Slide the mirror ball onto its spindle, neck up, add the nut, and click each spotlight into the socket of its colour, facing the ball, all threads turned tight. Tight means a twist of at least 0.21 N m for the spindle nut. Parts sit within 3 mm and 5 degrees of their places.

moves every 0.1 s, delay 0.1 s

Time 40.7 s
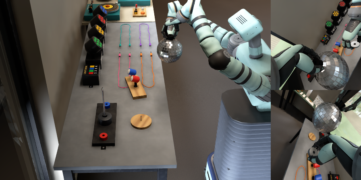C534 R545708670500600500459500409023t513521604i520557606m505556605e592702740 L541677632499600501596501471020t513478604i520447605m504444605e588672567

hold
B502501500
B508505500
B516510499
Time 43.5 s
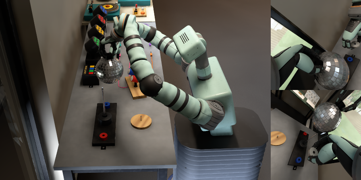C534 R471709624500600500458500409023t513521604i520557606m505556605e520702694 L467677587499600501595501470020t513478604i520447605m506444605e514672521

L503497499
Rt503521493m499490497
R499504499 L498499498
R497510498 L495500499
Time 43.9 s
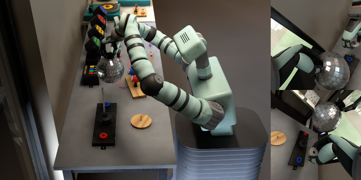C534 R472709625500600500458500409023t513521604i520557606m505556605e520702694 L467677587499600501595501470020t513478604i520447605m506444605e514672521

R495517498 L492502499
R494522499 L489503498
R493525499 L488503498499500499500
R493525499 L488503498
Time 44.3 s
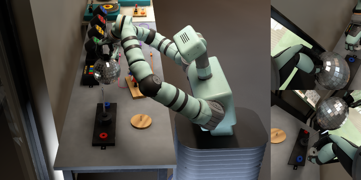C534 R469718624500600500458500409023t514521604i520557606m504556605e520706695 L462679587500600501595501470020t513478604i520447605m506444605e512674522

R493525499 L489503498
R493525498 L491504499
R493525498 L494504499500500500500
R493525498 L498504498
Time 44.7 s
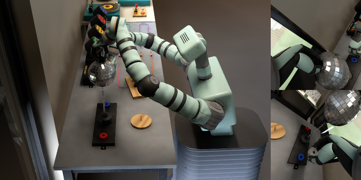C534 R465728624500600500458500409023t514521604i520557606m504556605e519713695 L458681587500600500595500470020t513478604i520447605m506444605e511676525

R494521499 L501502498
R495517499 L502501498
R498510499
L502498499
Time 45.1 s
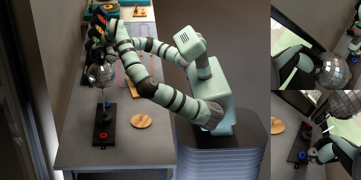C534 R462739624500600499458500409023t514521604i520557606m504556605e518719695 L457683587501600500595499470020t513478604i520447605m506444605e510677524

R501498499
Rt501521494m501492497
hold
hold
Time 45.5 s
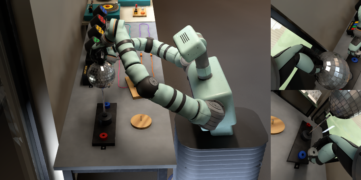C534 R462740624500600500458500409023t514520604i520556605m505556605e518719695 L457683587501600500595499470020t513478604i520447605m506444605e510677524

hold
R501498498 L501499498
hold
hold
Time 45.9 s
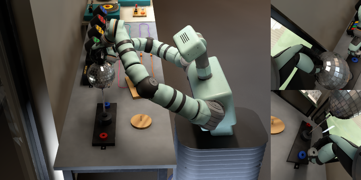C534 R462740624500600500458500409023t513520605i520556605m505556605e518719695 L456683587501600500595499470020t513478604i520447605m506444605e510677524

R501498499
hold
hold
hold
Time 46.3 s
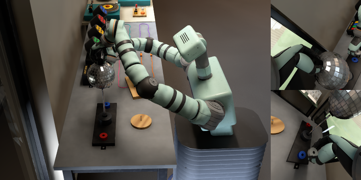C534 R461740624500600500458500409023t513520605i520556605m506556605e518719695 L456683587501600500595499470020t513478604i520447605m506444605e510677524

hold
hold
hold
L501499498
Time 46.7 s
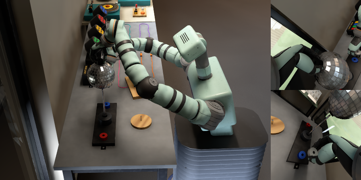C534 R461740624500600500458500409023t513520605i520556605m506556605e518719695 L456683587501600500595499470020t513478604i520447605m506444605e510677524

L501501498
L501501498
R501498499501499500500 L502501498
L502501499
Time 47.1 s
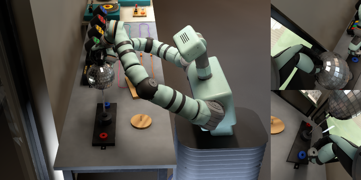C534 R461740624500600500458500409023t513520605i520556605m506556605e518719695 L456685586501600500595499470020t513478604i520447605m506444605e510678523

hold
hold
hold
L503504499
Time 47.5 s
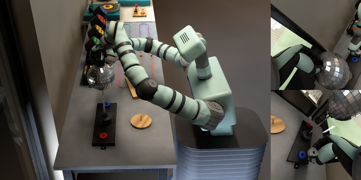C534 R461740624500600500458500409023t513520605i520556605m506556605e518719694 L456685587501600500595499470020t513478604i520447605m506444605e509678523

L503511499
L503516499
L503520499
L503526499
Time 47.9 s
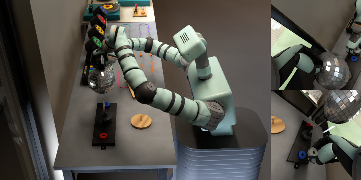C534 R461740624500600500458500409023t513520605i520556605m506556605e518719694 L457692587500600500595500470020t513478604i520447605m506444605e508681520

L502531499
L501533499
L501534499
L502534499
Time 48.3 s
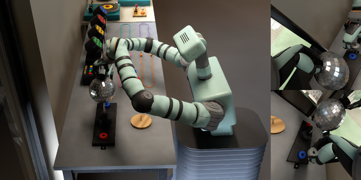C534 R461740624500600500458500409023t513520605i520556605m506556605e518719694 L457707587500600500595500470020t513478604i520447605m506444605e505688515

L502533499
L502529499
L502524499
L502516499
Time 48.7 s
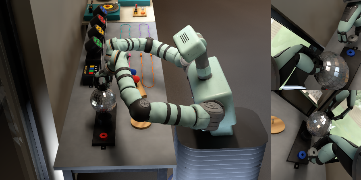C534 R461740624500600500458500409023t513520605i520556605m506556605e518719694 L457721587500600500595500470020t513478604i520447605m506444605e503696512

L501509499
hold
L502499499
hold
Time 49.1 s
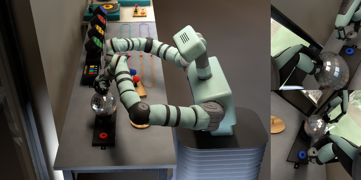C534 R461740624500600500458500409023t513520605i520556605m506556605e518719694 L457726587501600500595499470020t513478604i520447605m506444605e502699511

hold
R501491499500497500500 L501499499t502483495i499507498m499510496
R501482499500493500500 L501498499t500494499i500503500m500503499
R502474499500489500500 Lt500501500i500499500m500499500
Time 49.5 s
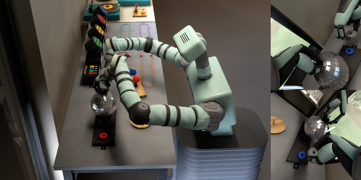C534 R461737624500600500462500408023t513520605i520556605m506556605e517719694 L457726587501600500595499470020t514479604i520447605m505444605e502699511

R502470499500487500500 L501496499i500499500m500498500
R501468499500487500500 L501489499t500501500i500498500m500498500
R501467498500486500500 L502479499t500502500i500498500m500498500
R501467493500484500500 L503472497t500505500i500493500m500495500
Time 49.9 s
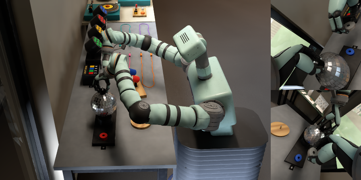C534 R461725624500600500480500402023t513520605i520556605m506556605e514713690 L457723587501600500595499470025t514481604i520445606m505442605e503698511

R500469488500483500500 L504469492500501500500t499510500i500488500m500490500
R499476477500482499500 L509476478500504500500t499507500
R498483467500482499500 L513485462500506500500
R497489461500483500500 L516491453500507500500m500498500e511509458
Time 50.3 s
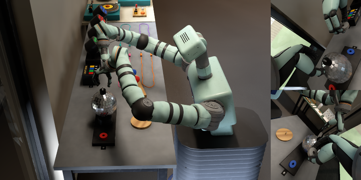C534 R461714617502600500507499400023t513520605i520556605m506556605e508706679 L459712581501600500594499466042t513489605i520434606m505433605e505693508

R496493459500484500500 L518494451500507500500
R496496459500484500500 L518495452500507500500
R497495460500485501500 L518494452500508500500
R498497463500486501500 L519495452500508500500
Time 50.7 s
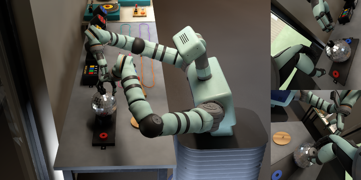C534 R458711599503600500532499405023t513520605i520556605m506556605e501701659 L466710560500600500590500456044t513489604i520433606m505432605e512696489

R498500467500487500500 L518497453499508500500
R499507477500491500500 L516502457499508499500
R501511489500496500500 L514509464500509499500
R501509499 L509514480500508499500
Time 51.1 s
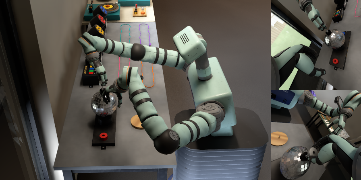C534 R457713586503600501547499412023t513520605i520556605m506556605e500699637 L473710540499600501584501445044t513489604i520433606m505432605e525699472

R501506503500500501500 L504515493499506500500
L502508499
L501502501
hold
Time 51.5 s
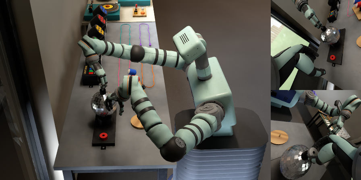C534 R457716586502600501548500412023t513520605i520556605m506556605e499702638 L475716536499600500579501439044t513489604i520433606m505432605e530704466

R503499501
hold
L501498501
hold
hold
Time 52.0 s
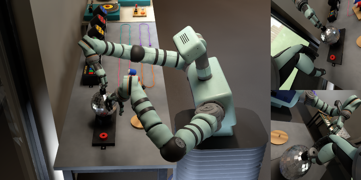C534 R457716586502600501547500412023t513520605i520556605m506556605e499702638 L475716536500600500579500439044t513489604i520433606m505432605e530704466

R503499502 L501498502
R503499503 L501498503
hold
R502499502
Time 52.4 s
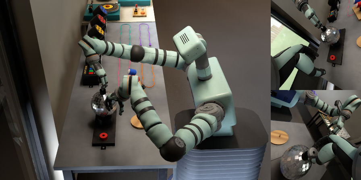C534 R457716586502600501547500412023t513520605i520556605m506556605e499702639 L475716536499600500579500439044t513489604i520433606m505432605e530704467

hold
hold
R502500501
R502501502
R502501502
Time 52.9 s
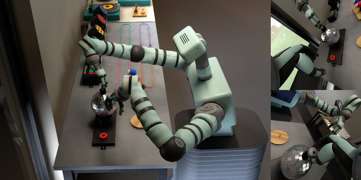C534 R457716586502600501547500412023t513520605i520556605m506556605e499703639 L475716536499600500579500439044t513489604i520433606m505432605e530704467

R502501501
R502501501 L501498501500501500500
R502501501
hold
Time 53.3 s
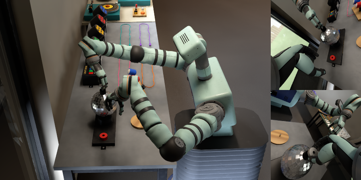C534 R457717586502600501547500412023t513520605i520556605m506556605e499703639 L475716536500600500579500439044t513489604i520433606m505432605e529704467

R502500502
hold
hold
R502500501
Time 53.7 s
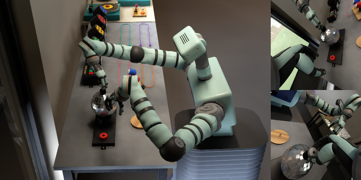C534 R457718586502600501547500412023t513520604i520556605m506556605e499704639 L475716536500600500579500439044t513489604i520433606m505432605e529704467

R502502501
R502503502
R502502502t503522493m499491497
hold
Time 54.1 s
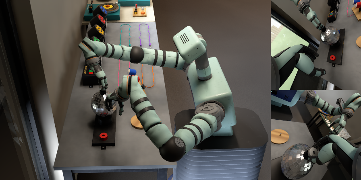C534 R457719586502600501547500412023t512520604i520556605m506556605e499705640 L475716536500600500579500438044t513489604i520433606m505432605e529704467

R502500502
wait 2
R502500501500507500500t505525491i498485495m500489496
R502500501500518500500t505526491
R502499502501534500500i498485495e499518530
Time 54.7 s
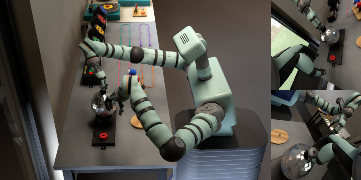C534 R457719586502600501544500410023t512520604i520556605m504556605e498706641 L475716536500600500579500438044t513489604i520433606m505432605e529704467

R502499502501547500500
R502499502501553501500
R502499501501555501500
R503499501500555501500
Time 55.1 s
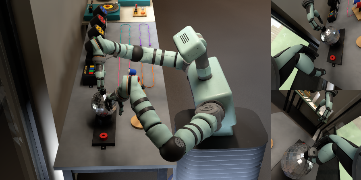C534 R457719586502600502482502402023t513521604i520556605m504556605e499711657 L474716536500600500579500438044t513489604i520433606m505432605e530704467

R503499501500555501500e506480511
R503499500501555500500
R503499500501554500500
R503499500501554501500
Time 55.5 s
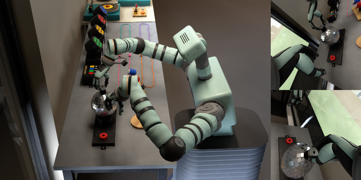C534 R457719586503600501415503447023t512521604i520556605m504556605e502701662 L474716536500600500579500439044t513489604i520433606m505432605e530704467

R503499500501555501500
R502500500501555500500
R502500499502555500500
R502500499502555501500
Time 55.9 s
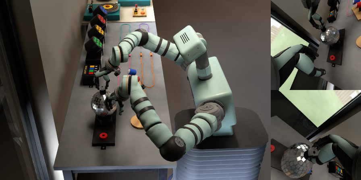C534 R457719586503600500404503526023t513521604i520557605m504556605e506684650 L475716537500600500579500438044t513489604i520433606m505432605e530704467

R502499500502551501500
R502499500501532501500
R501499499500512501500
R502499500
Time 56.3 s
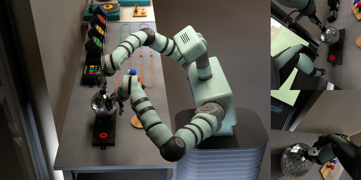C534 R457719586502600501442501581023t513521604i520557605m504556605e512675630 L475716536500600500579500438044t513489604i520433606m505432605e529704467

R502499500500500500500
Rt503519494i498487496m500491497
R501499500500497500500t501507499i499496499m500497499
R501499500500493500500t500499500i500501500m500501500
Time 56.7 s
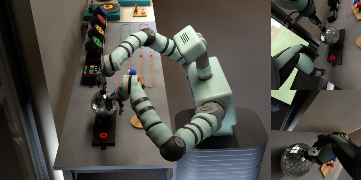C534 R457719586502600501443501582023t513521604i520557605m504556605e512674628 L475716537500600500579500438044t513489604i520433606m505432605e530704467

R502498501499488500500t500499500i500501500m500501500
R502497501499482499500t500498500i500501500m500502500e491509520
R502497501499468499500t500498500i500502500m500502500
R501498501499454500500t500495500i500504500m500504500
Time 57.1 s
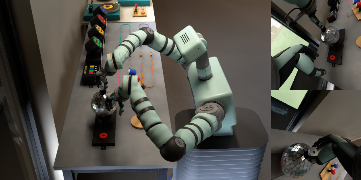C534 R457719586503600501429501571027t513520605i520560606m504559606e510676635 L475716536500600500579500439044t513489604i520433606m505432605e530704467

R501498502498447500500t500497500m501504499
R501498502498447500500i500502500m501503499
R501498502498447500500m501501500
R501499501499447499500i500499500e491545526
